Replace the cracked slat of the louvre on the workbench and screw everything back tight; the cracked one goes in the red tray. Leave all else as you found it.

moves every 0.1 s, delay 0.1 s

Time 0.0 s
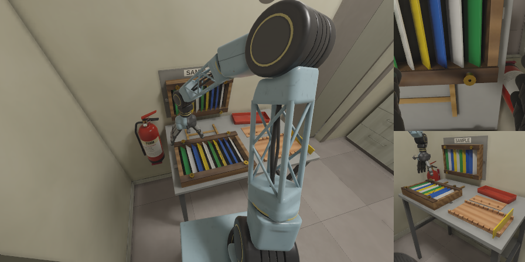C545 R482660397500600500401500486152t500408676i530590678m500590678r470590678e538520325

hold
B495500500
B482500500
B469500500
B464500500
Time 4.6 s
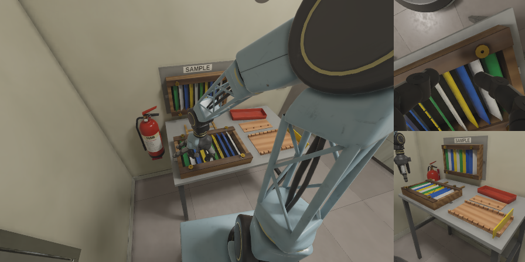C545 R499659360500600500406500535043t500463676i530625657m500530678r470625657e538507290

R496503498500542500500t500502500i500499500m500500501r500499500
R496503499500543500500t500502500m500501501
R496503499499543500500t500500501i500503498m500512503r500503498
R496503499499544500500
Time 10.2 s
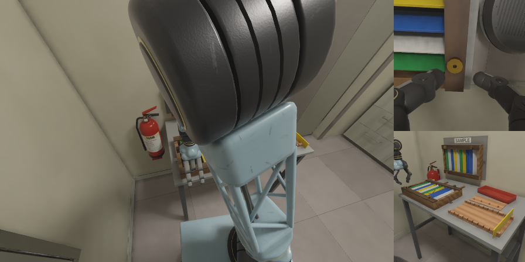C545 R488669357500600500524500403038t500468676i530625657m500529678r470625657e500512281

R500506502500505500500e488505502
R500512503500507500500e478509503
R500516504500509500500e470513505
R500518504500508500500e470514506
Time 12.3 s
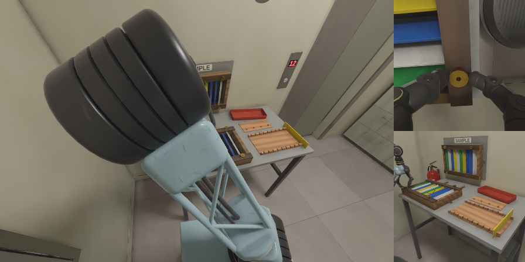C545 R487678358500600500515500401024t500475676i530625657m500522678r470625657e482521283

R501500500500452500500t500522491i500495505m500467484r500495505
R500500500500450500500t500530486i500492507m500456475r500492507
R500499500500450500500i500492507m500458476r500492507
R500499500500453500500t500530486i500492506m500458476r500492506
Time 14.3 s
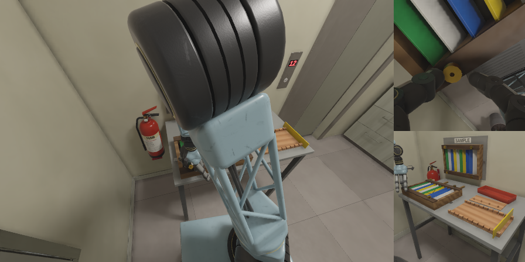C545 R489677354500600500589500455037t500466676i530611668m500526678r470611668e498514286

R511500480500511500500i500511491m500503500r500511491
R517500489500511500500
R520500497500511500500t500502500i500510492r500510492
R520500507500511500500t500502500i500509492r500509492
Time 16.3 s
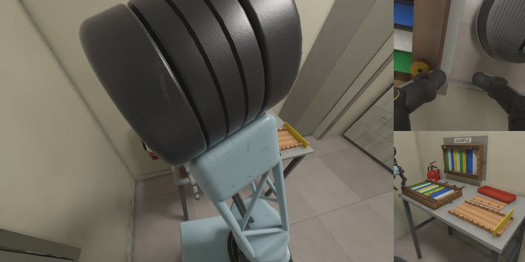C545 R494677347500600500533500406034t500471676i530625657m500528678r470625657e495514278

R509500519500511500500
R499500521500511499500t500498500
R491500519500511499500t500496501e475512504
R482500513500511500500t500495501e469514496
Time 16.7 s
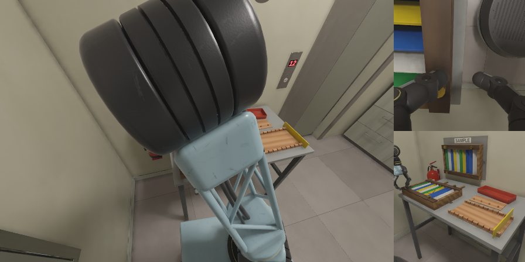C545 R494677354500600500520500402034t500472675i530625657m500528678r470625657e488517282

R477501508500510500500t500495501e467516491
R482503507t500496500e473513495
R490505508e483510504
R499504507
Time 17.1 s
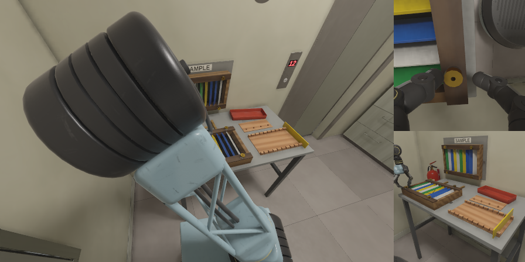C545 R488678358501600500511500401039t500466676i530625657m500528678r470625657e478523280

R501501503500500501500t500502500
Rt500503500
R500500500
hold
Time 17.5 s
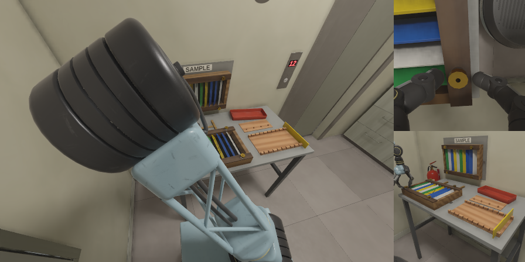C545 R488678358500600500511500401037t500468676i530625657m500528678r470625657e478523281

Rt500503500m500498501
R499498500t500505500m500496501e495503496
R499498501e493503495
Rt500505500m500495500
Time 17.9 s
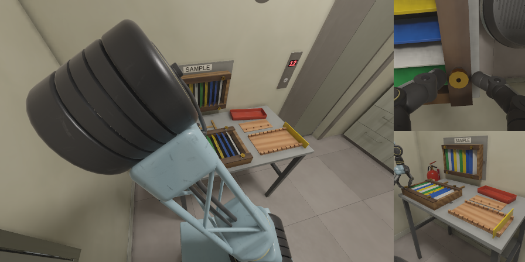C545 R487678358500600500511500401030t500472676i530625657m500526678r470625657e476524280

Rt500505500m500494500
Rt500505500m500494500
Rt500505500m500499500
Rt500503499i500499501m500494498r500499501
R501500500500488500500t500508497i500494505m500485494r500494505
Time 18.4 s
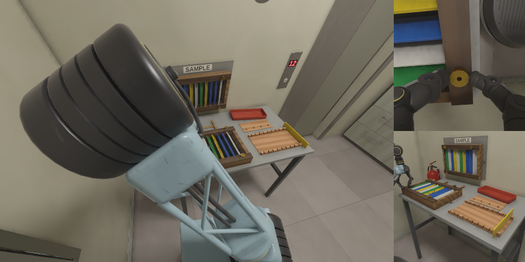C545 R487678359500600500511500401023t500476676i530625657m500522679r470625657e476524280

R501500499500468500500t500513494i500493506m500477490r500493506
R501499500500451500500t500515494i500493506m500476490r500493506
R501499500500445500500t500515494i500492506r500492506
R500499500500444500500i500492506r500492506
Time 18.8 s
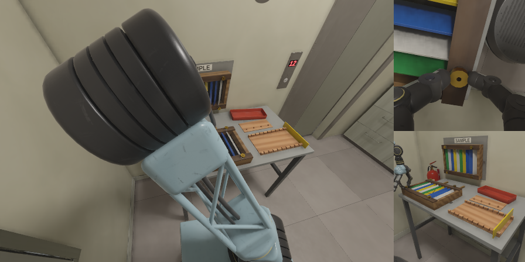C545 R487678358500600500555500417020t500477675i530618663m500520678r470618663e485519285

R500499500500445500500i500492506r500492506
R500499501500446500500i500492505r500492505
R500498501500447500500i500492505r500492505
R500498500500447500500i500492505r500492505
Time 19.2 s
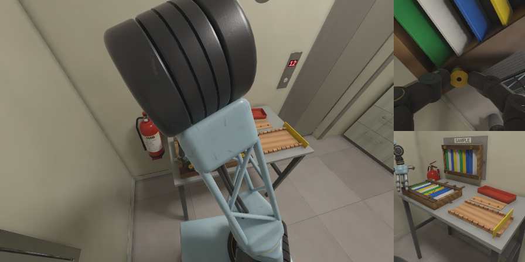C545 R488678359500600500599500487020t500477675i530607670m500520678r470607670e495516290

R500499500500447501500i500492505r500492505
R500499500500447501500
R500498501500447500500
R500498500500447500500
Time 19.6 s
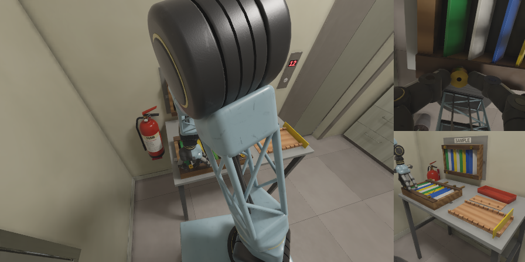C545 R487678359500600500587500550020t500477675i530600675m500520678r470600675e502514293

R500499500500448500500
R500499500500449500500e512498505
R500498500500449500500
R500498500500449500500
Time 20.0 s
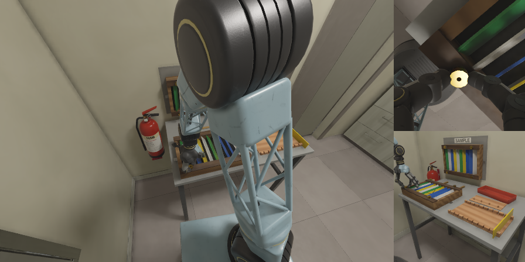C545 R488678359500600500523500597020t500477675i530599675m500520678r470599675e508513296

R500499500500449500500
R499499500500449500500
R500498500499449500500
R500498500499449500500
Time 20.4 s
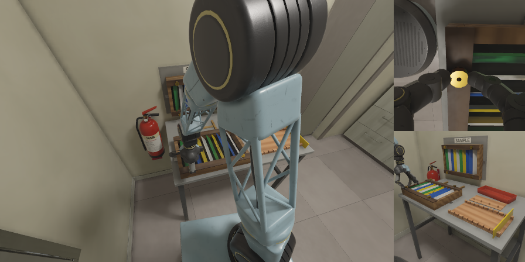C545 R487678359500600500462500593020t500477675i530599675m500520678r470599675e512513299

R500499500500449500500
R500498500500449500500
R500498500500449500500
R500499500500450500500e508499504
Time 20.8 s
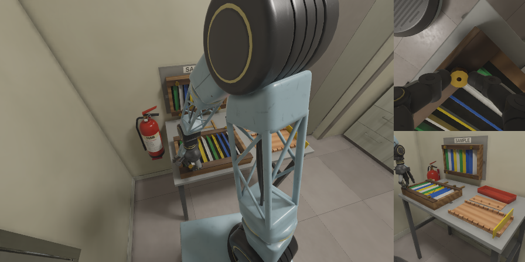C545 R487678359500600500411500545020t500477675i530599675m500520678r470599675e517512301

R500498499500450500500
R499498499500449500500
R500498500500449500500
R500498499500449500500
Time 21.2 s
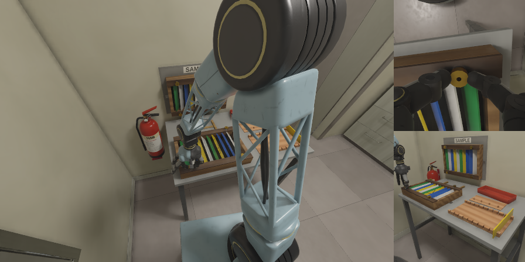C545 R487678358500600500405500468020t500477675i530599675m500520678r470599675e521512303

R500499499500449500500
R500498500500460500500
R500496500500479500500
R500495500500494500500
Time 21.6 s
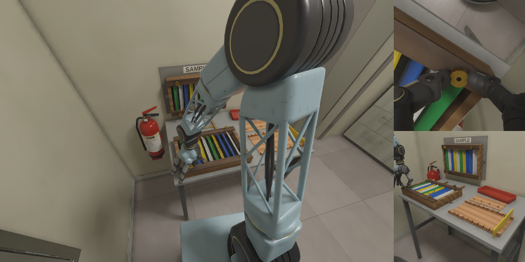C545 R487678358500600500435500424020t500477675i530599675m500520678r470599675e524512305

hold
hold
hold
R500498499500482500500
R500499499500463500500
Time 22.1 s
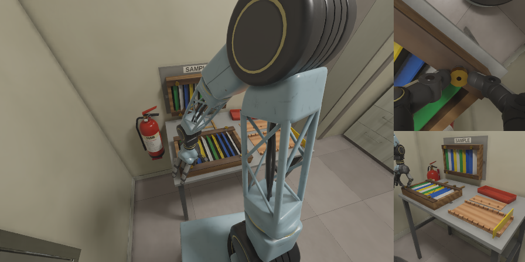C545 R487678358500600500436500423020t500477675i530599675m500520678r470599675e525512305

R500499500500452500500e507500503
R500499500501452500500
R500498499501452500500
R500498500500452500500
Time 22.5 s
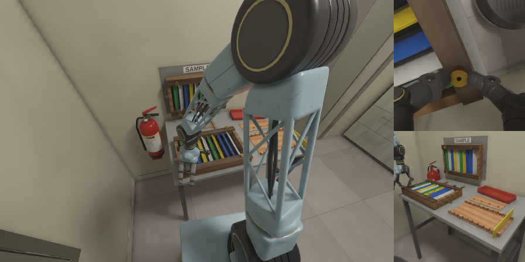C545 R487678358500600500495500400020t500477675i530599675m500520678r470599675e528513307

R500499500500452500500
R500499500500455500500
R500498500500466500500e513501506
R500499500500478500500e517502509
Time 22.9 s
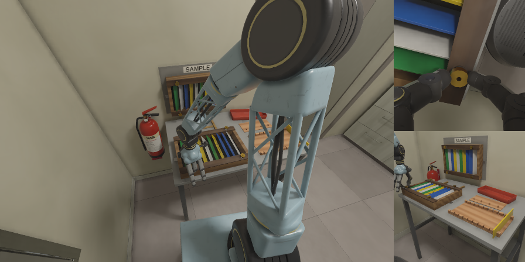C545 R487678359500600500556500417020t500477675i530599675m500520678r470599675e532513310

R500499499500485500500e522503512
R500498499500487501500e525505514
R500499499500487501500e526506515
R500499499500487500500e527508516
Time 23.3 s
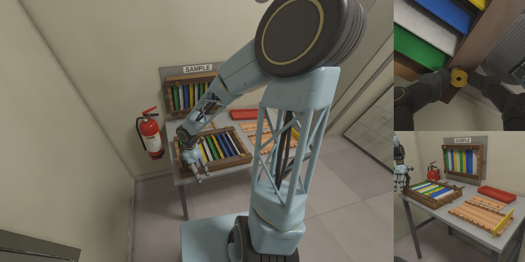C545 R488678358500600500573500432020t500477675i530599675m500520678r470599675e542515316

R500498499500487500500e526509515
R500497500500492500500
R500495500500497501500e511501502
Re506500499
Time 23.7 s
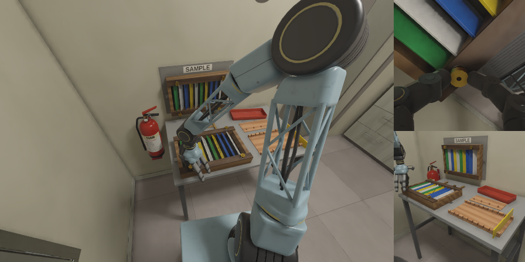C545 R487677358500600500582500443020t500477675i530599675m500520678r470599675e548518320

hold
hold
hold
R500498499t500508498m500488496
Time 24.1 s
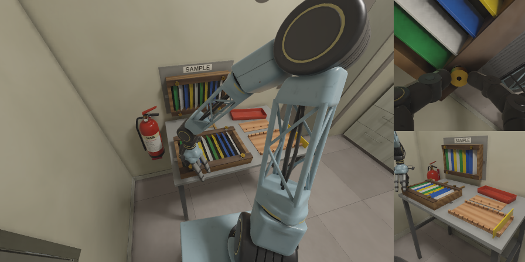C545 R488677359500600500582500443020t500477675i530599675m500520678r470599675e550518320

R500500499t500499500m500499500e504502504
Rm500501500e505502504
R500500500500503500500
R500500499500521500500t500500499m500501499
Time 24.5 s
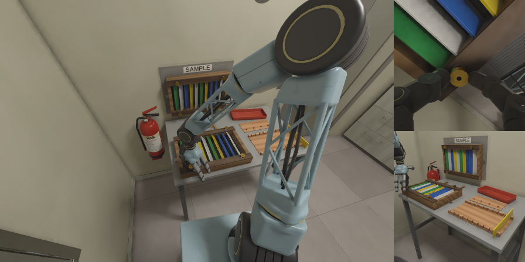C545 R487678358500600500582500443024t500475676i530599675m500522679r470599675e550519321

R499500499500541500500t500499500
R500499500500552500500t500495500i500502499m500505500r500502499
R500499500500554500500t500492500i500513492m500507500r500513492
R500500500500554500500t500492500i500515491r500515491
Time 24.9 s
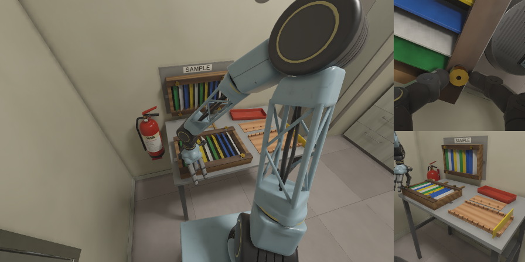C545 R487678359500600500540500408029t500473676i530600675m500524678r470600675e543516317

R500500500500554500500t500497500i500514491m500503500r500514491
R500500500499553500500i500512491r500512491
R500499500499552500500t500502500
R500500500500552500500
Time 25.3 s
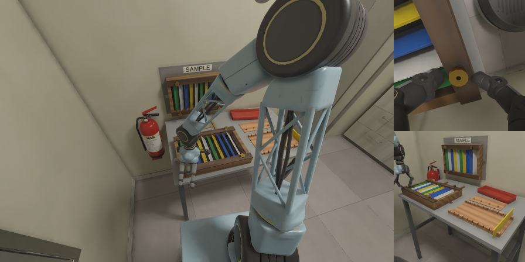C545 R487678358500600500467500406038t500468676i530616664m500529678r470616664e536514313

R500500500500552500500i500505496r500505496
R500500500500551500500i500505496r500505496
R500499501500551500500i500505496r500505496
R500500500500551500500i500505495r500505495
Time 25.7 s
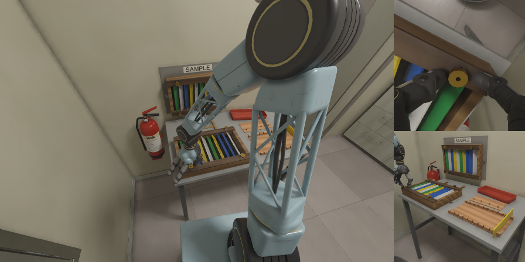C545 R487678358500600500413500451036t500469676i530621661m500529678r470621661e531513309

R500500500499552500500
R501500500499552500500
R500499501500551500500
R500499500500550500500
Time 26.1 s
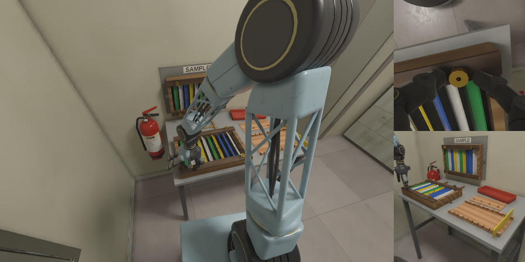C545 R487678359500600500402500521036t500469676i530624657m500529678r470624657e526513306

R500500500500550500500
R501500500500550500500
R500500500500549500500
R500499500500549500500
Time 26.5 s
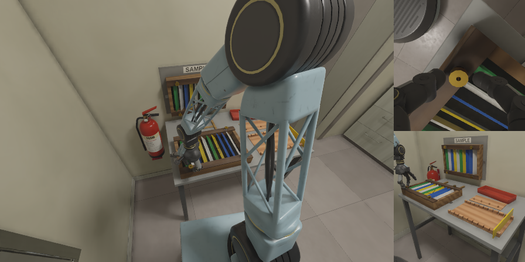C545 R487678359500600500439500579036t500469676i530625657m500529678r470625657e522512304

R500500500499549500500
R500500500499549500500
R501500500500549500500
R501500500500549500500
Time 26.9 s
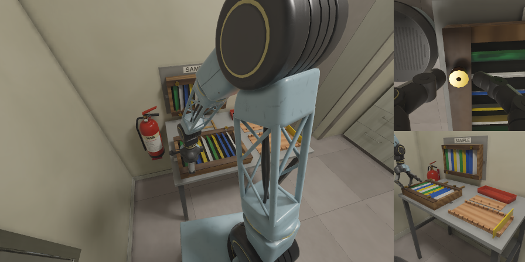C545 R487678359500600500511500599036t500469676i530625657m500529678r470625657e518512302

R500500499500549500500
R500500500500549500500
R500500500500549499500
R500500500500549500500
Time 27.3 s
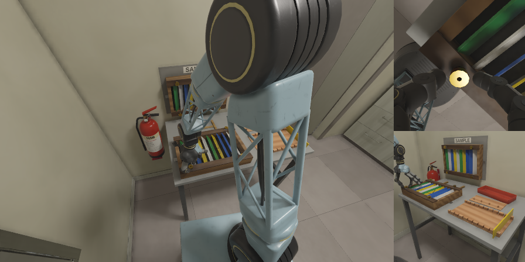C545 R487678359499600500566500575036t500469676i530625657m500529678r470625657e514512300

R500500500500549500500
R501500499500549500500
R500500500500549500500
R500500500500550500500
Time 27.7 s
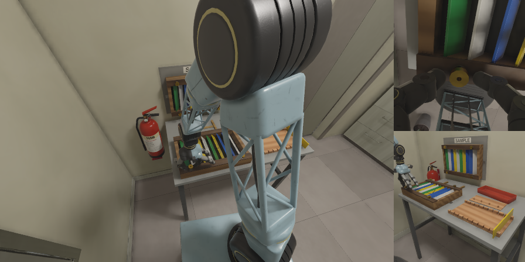C545 R488678358500600500599500517036t500469676i530625657m500529678r470625657e510513297

R500500500500551500500
R500500499500551500500
R500500500500551500500
R500500500500551500500
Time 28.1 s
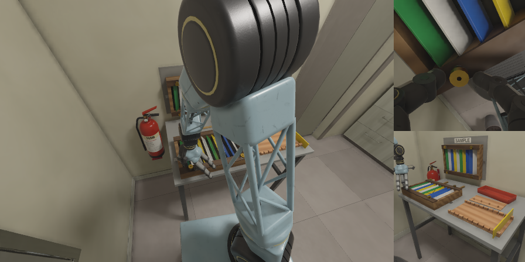C545 R487678358500600500586501448036t500469676i530625657m500529678r470625657e505513294

R500500500500550500500
R500500500500535500500
R500500500500516500500
hold
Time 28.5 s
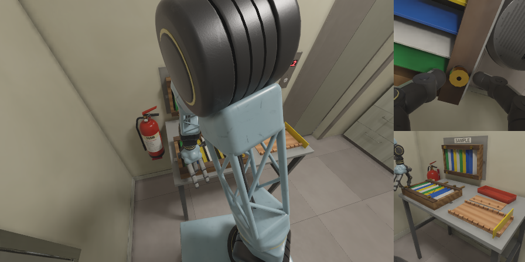C545 R487678358500600501542501409036t500469676i530625657m500529678r470625657e501514292

hold
hold
Rt500502500m500497500
Rt500504500m500495500e495502498
Rt500504500m500495500
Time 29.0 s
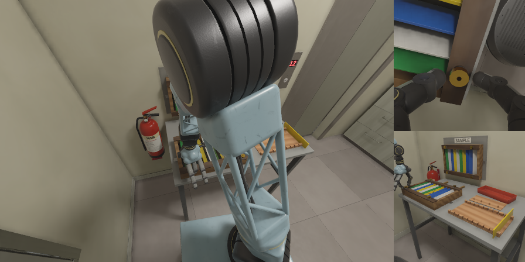C545 R487678358500600500543501410035t500470676i530625657m500528678r470625657e501514292

R501500500t500504500m500495500
Rt500504500m500495500e496501498
Rt500504500m500495500
Rt500501500m500499500
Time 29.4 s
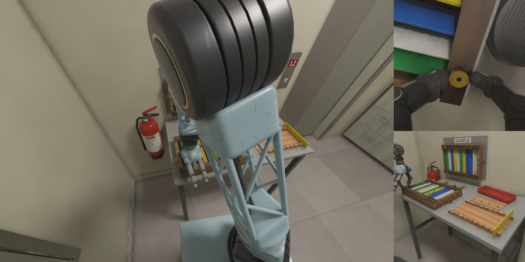C545 R488678358500600500543501410025t500474676i530625657m500522678r470625657e499515291

R500500500500497500500t500505499i500498502m500491497r500498502
R500500500500480500500t500510496i500495505m500483493r500495505
R500499500500462500500t500515495i500493506m500476490r500493506
R500499500500450500500i500493506r500493506
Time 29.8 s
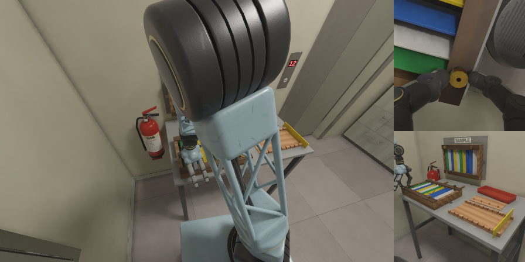C545 R488678359500600500557500418022t500475675i530623659m500521678r470623659e501514292

R500499500500448500500t500515495i500492506r500492506
R500499500500448500500i500492506r500492506
R500499500500448500500i500492506r500492506
R500499499500448500500i500492505r500492505
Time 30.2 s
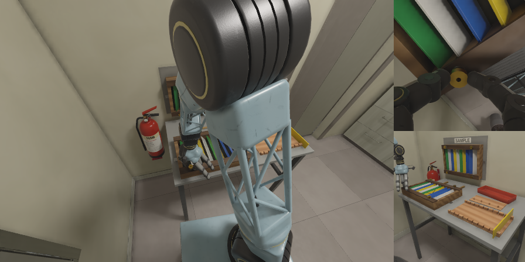C545 R488678359500600500597500476021t500476675i530613666m500520678r470613666e507513295

R500499499500449500500i500492505r500492505
R500499499500449500500i500493504r500493504
R500499499500450500500i500492504r500492504
R500499499500450500500
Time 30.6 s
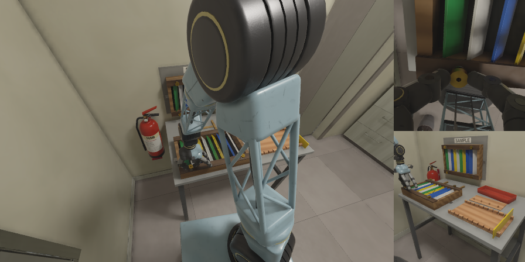C545 R488678359500600500589500546021t500476675i530604672m500520678r470604672e512513298

R501499499500451500500i500494503r500494503
R501498499500457500500i500494503r500494503
R501497499500474500500
R501496500500490500500
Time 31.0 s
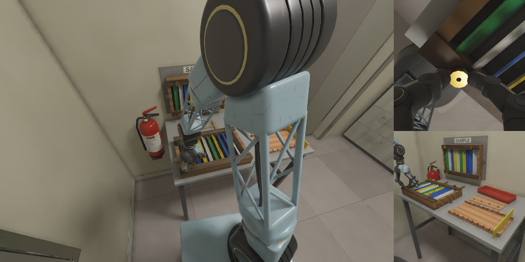C545 R487677359500600500545500589021t500476675i530597675m500520678r470597675e515512300

hold
hold
R501498499500482500500
R501499499500463500500
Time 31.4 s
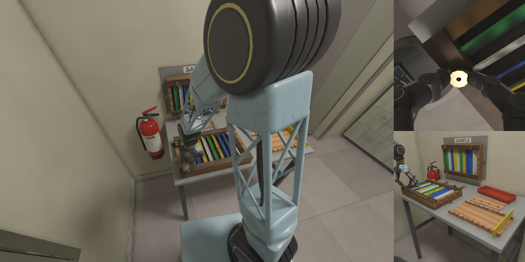C545 R487677359500600500540500592021t500476676i530595676m500520678r470595676e516512300

R501500500500452500500
R501499500500451500500
R501499500500450500500
R501499500500450500500
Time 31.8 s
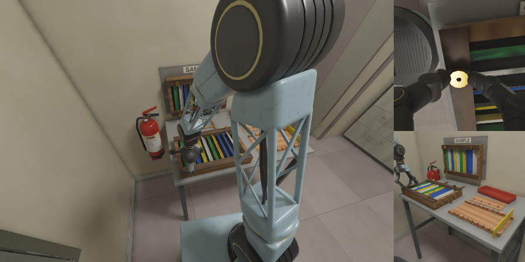C545 R487678359500600500476500597021t500476675i530595676m500520678r470595676e520512302

R501499500500451500500
R501499500500451500500
R501499500500451500500
R501499500500451500500
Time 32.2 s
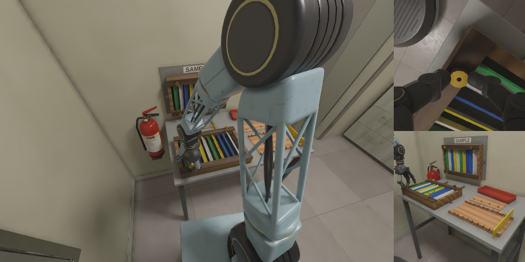C545 R487678359500600500420500560021t500476675i530595676m500520678r470595676e524512305

R501499500500451500500
R501499501500451500500
R500499501500452500500
R500497500500466500500
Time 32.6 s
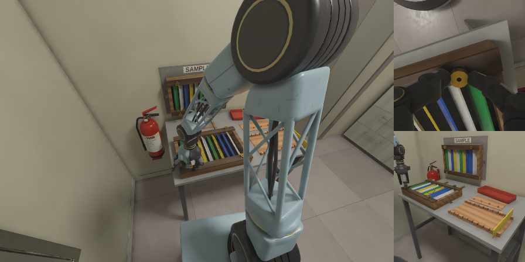C545 R487677358500600500400500495021t500476675i530595676m500520678r470595676e528513307

R500496500500484500500
R500496500
hold
hold
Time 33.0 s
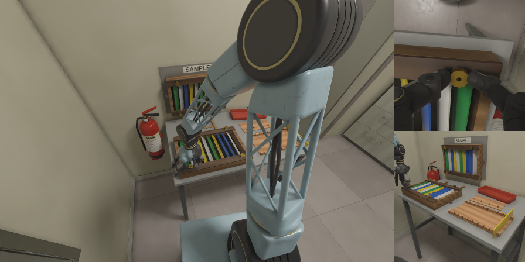C545 R488677358500600499404500473021t500476676i530595676m500520678r470595676e529513307

R500498501501481500500
R500499500501460500500
R500499500500449500500
R500499500500448500500
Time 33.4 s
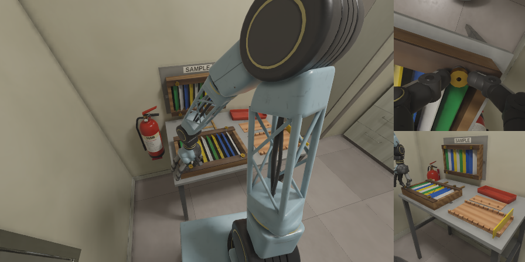C545 R488677358500600500424500435021t500476676i530595676m500520678r470595676e531513309

R500499500500448500500
R500499500500448500500
R500499500500448500500e512502506
R500499500500448500500
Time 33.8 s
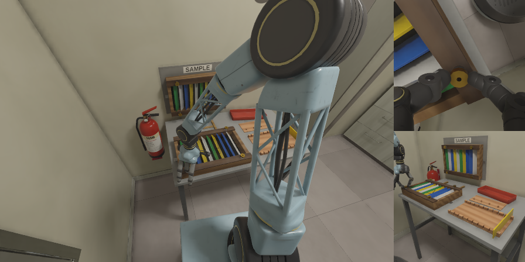C545 R488677358500600500486500401021t500476675i530595676m500520678r470595676e536514312

R500499499500448500500
R500499500500447500500
R500499499500454501500
R500499499500465501500
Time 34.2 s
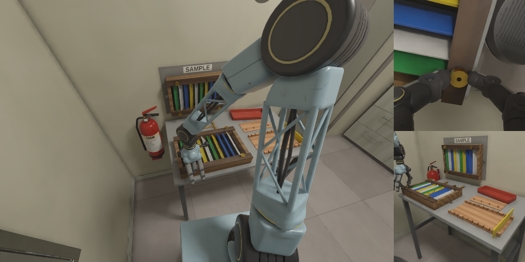C545 R488677359500600500553500415021t500476675i530595676m500520678r470595676e543516316

R500499499500474500500
R500500500500477500500
R500500499500478500500e514505509
R500498499500486500500
